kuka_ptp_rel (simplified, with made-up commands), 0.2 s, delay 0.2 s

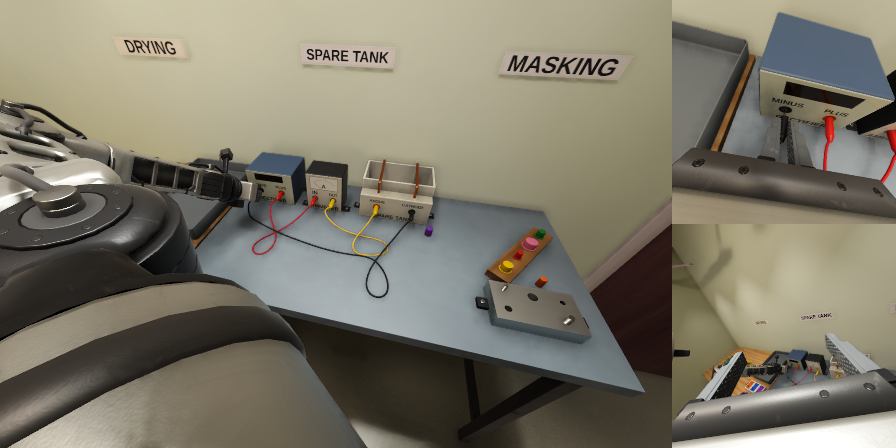R joints 94 17 -40 123 -110 60 50, 291 100 578, 27 96 -7, 95 -27 -14, 110. L joints 84 106 -123 88 12 -12 -88, 313 702 52, 62 45 -64, 58 -81 0, 11. Torso joints 438. Base. Head 50 42. Camera 94 64 498, 48 57 -67, 77 -64 0

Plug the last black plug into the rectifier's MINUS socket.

L: PTP_REL {A1 -0.03, A2 0.05, A3 0.06, A4 0.07, A5 0.00, A6 -0.03, A7 -0.03}
L: GRIP(0.0)
